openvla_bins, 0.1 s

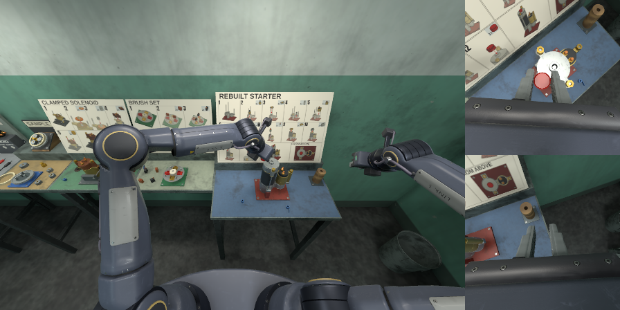R 475 40 648, 15 18 97, 97 18 -19, 21. L 132 3 698, 40 30 86, 70 50 -50, 26. Base. Head 0 45. Camera 749, 0 -71 -71

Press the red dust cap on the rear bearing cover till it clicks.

128 128 128 128 128 128 50 128 128 128 128 128 128 2 128 128 128 128 128
